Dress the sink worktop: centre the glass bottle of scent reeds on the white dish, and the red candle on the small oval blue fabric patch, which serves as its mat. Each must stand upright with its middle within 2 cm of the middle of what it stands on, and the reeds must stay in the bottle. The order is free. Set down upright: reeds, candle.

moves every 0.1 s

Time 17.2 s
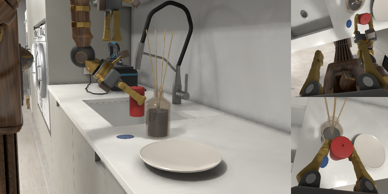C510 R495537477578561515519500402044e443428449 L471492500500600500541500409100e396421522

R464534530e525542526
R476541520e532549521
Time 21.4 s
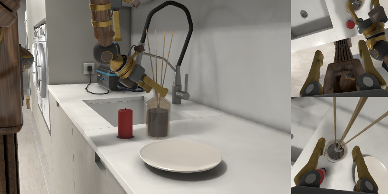C510 R511532486571557542551500414077e456431429 L471492500500600500541500409100e396421522

R513505509
R507503505
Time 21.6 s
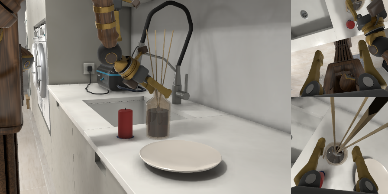C510 R513533487570557542551500414077e457433430 L471492500500600500541500409100e396421522

hold
hold
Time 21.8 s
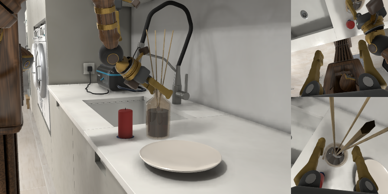C510 R514533488570557542551500414077e457433431 L471492500500600500541500409100e396421522

R499499499500500500460
R498499499500500500460
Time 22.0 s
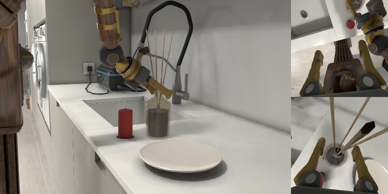C510 R514533488570557542551500414073e457433431 L471492500500600500541500409100e396421522

R499499499500500500460
R498499499500500500460
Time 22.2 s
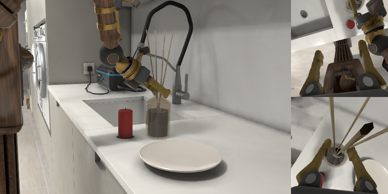C510 R514533488570557542551500414037e457433431 L471492500500600500541500409100e396421522

R498499499500500500460
R498499499500500500468
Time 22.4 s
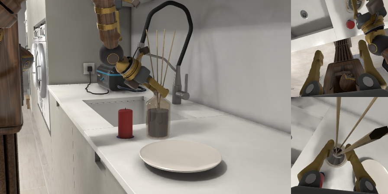C510 R514533488570557542551500414031e457433431 L471492500500600500541500409100e396421522

hold
hold
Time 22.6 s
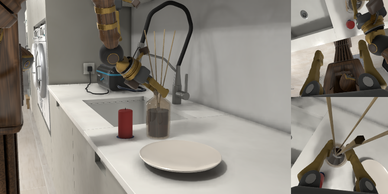C510 R514533488570557542551500414031e457433431 L471492500500600500541500409100e396421522

hold
hold
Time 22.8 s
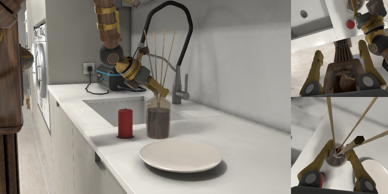C510 R514533488570557542551500414031e457433431 L471492500500600500541500409100e396421522

R498491499
R499483499
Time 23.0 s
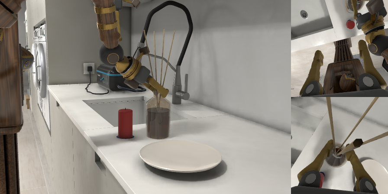C510 R514533488570558542551500414031e457433431 L471492500500600500541500409100e396421522

R499471499
R498465499
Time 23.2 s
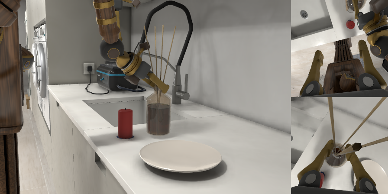C510 R514530488570558542551500414031e455431430 L471492500500600500541500409100e396421522

R497462499
R498466499
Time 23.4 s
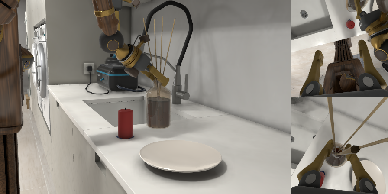C510 R514524488570558542551500414031e451426429 L471492500500600500541500409100e396421522

R498476499
hold
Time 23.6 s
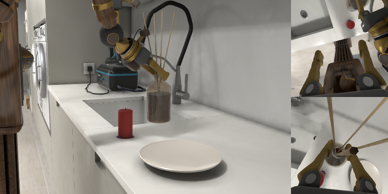C510 R514519488570558542551500414031e447423428 L471492500500600500541500409100e396421522

hold
hold
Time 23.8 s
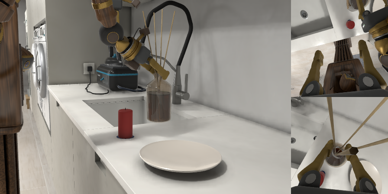C510 R514519488570558542551500414031e447423428 L471492500500600500541500409100e396421522

hold
R501497487500502500500
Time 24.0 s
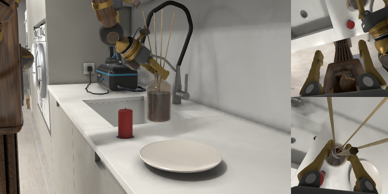C510 R514519488570557542551500414031e447423428 L471492500500600500541500409100e396421522

R504497473500504500500
R509498455500507500500
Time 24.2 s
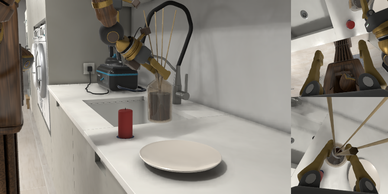C510 R515518484571558540549500413031e447423426 L471492500500600500541500409100e396421522

R511498442500510501500e513506473
R514499433500512501500e512506468
